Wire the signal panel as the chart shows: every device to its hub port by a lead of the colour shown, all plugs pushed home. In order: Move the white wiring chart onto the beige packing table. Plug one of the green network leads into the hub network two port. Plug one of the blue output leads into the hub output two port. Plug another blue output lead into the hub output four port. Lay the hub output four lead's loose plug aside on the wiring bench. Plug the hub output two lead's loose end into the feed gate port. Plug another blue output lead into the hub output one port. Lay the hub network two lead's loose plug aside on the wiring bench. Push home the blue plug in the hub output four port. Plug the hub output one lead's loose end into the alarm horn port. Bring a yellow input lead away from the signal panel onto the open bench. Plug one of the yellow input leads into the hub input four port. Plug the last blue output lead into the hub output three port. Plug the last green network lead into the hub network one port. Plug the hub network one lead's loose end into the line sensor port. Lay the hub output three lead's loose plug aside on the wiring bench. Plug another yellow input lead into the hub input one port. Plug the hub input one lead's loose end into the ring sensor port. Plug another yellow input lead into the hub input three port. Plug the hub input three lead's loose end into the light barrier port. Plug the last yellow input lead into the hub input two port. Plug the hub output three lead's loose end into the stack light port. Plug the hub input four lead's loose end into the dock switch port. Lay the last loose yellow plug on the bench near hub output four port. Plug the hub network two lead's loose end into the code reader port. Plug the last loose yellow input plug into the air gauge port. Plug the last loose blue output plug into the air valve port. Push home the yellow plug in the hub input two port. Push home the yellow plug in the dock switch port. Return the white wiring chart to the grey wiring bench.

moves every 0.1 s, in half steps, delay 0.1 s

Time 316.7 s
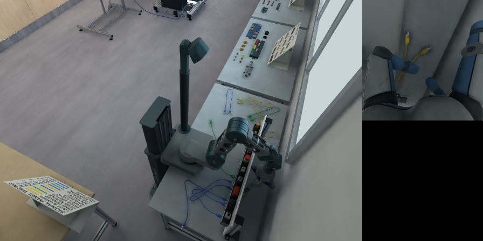C554 R615821373500600500560500420028t500477628i625500637m500523627r376500638e562710389

R508554510501492497500
R501528504
R500508500
R500500500500500500500
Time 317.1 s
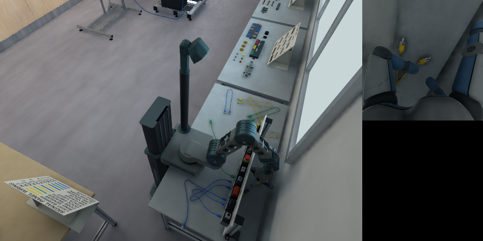C554 R617832376500600500563500423028t500477628i625500637m500523627r376500638e571713388

hold
R500502500t500499500m500501501
R500520500500498500500
R500542500500496500500
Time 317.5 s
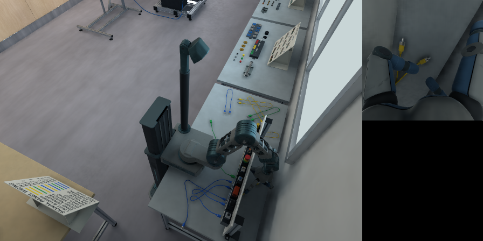C554 R617833376500600500563500423028t500476628i625500637m500523627r376500638e571713388

R502554499500494500500m500501500
R502556499500494500500
R502548499
R500538500
